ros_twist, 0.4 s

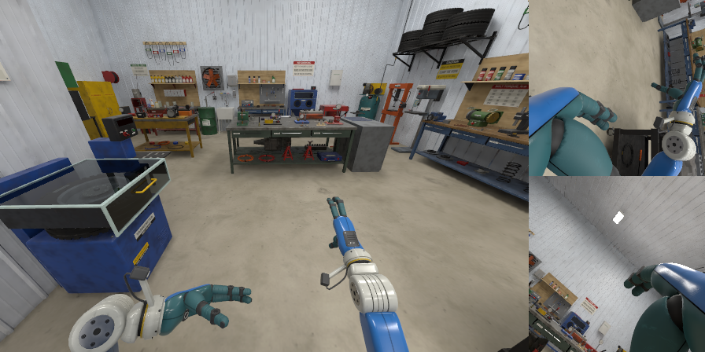R 590 -217 1146, 88 0 -47, 47 0 88, 96, tips 15 -27 114, 21 121 115, 4 122 116. L 342 58 1150, -23 -97 12, -72 25 64, 96, tips 15 12 123, 21 -106 124, 4 -106 125. Base. Head 0 27. Camera 145 0 1545, 89 0 -46, 0 -100 0

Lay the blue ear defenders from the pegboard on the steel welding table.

right_twist: {linear: {x: 0.000, y: 0.000, z: 0.000}, angular: {x: 0.00, y: 0.00, z: 0.00}}
right_gripper: {position: 0.096}
right_thumb: {thumb_x: 0.000, thumb_y: 0.000, thumb_z: 0.000}
right_index: {index_x: 0.000, index_y: 0.000, index_z: 0.000}
right_middle: {middle_x: 0.000, middle_y: 0.000, middle_z: 0.000}
left_twist: {linear: {x: 0.000, y: 0.000, z: 0.000}, angular: {x: 0.00, y: 0.00, z: 0.00}}
left_gripper: {position: 0.096}
left_thumb: {thumb_x: 0.000, thumb_y: 0.000, thumb_z: 0.000}
left_index: {index_x: 0.000, index_y: 0.000, index_z: 0.000}
left_middle: {middle_x: 0.000, middle_y: 0.000, middle_z: 0.000}
cmd_vel: {linear: {x: 0.213, y: -0.006}, angular: {z: 0.008}}
head: {pan: 0.00, tilt: 0.00}
